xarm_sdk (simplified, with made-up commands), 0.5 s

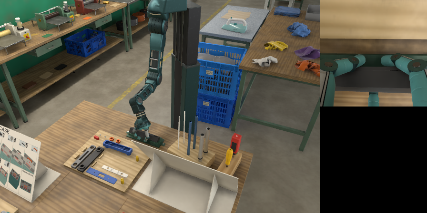R 327 305 27, 3 3 -100, 17 -98 -2, 38, tips 0 -26 151, 21 12 150, -28 16 152. Base. Camera 702 1496 1166, -31 -75 -59, -92 40 -2
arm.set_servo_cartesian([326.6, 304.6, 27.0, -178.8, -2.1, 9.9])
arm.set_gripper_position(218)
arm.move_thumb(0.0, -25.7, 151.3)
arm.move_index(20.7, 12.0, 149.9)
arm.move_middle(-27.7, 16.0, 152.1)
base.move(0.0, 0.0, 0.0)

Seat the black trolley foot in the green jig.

arm.set_servo_cartesian([327.1, 305.5, 27.9, -178.7, -2.3, 9.9])
arm.set_gripper_position(376)
arm.move_thumb(0.0, -43.6, 152.9)
arm.move_index(37.9, 21.5, 152.2)
arm.move_middle(-37.0, 21.4, 152.4)
base.move(0.1, 0.0, 0.0)
